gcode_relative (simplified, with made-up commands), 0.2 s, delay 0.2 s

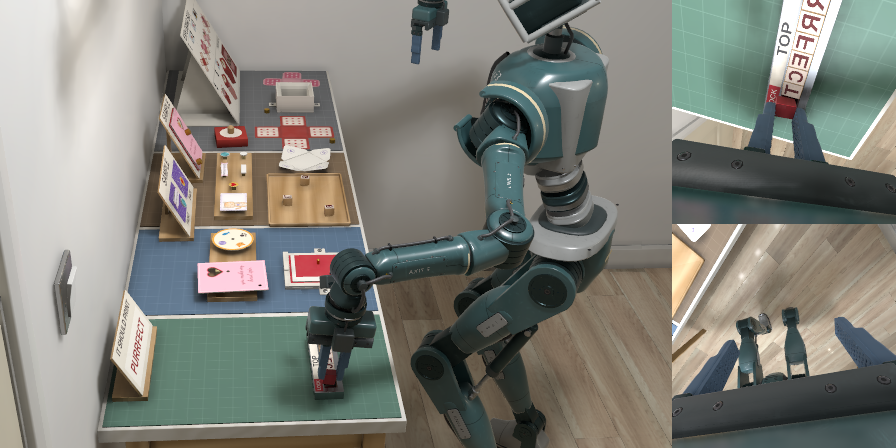R 382 -153 304, 0 0 -100, 0 -100 0, 110. L 118 767 50, 11 8 -99, -81 -58 -13, 21. Base. Camera -454 1845 1069, 41 -76 -51, -87 -49 4

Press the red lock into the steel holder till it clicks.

T2 G91 G1 X-0.4 Y-0.2 Z-0.9 A0.0 B0.0 C0.0 S11.0
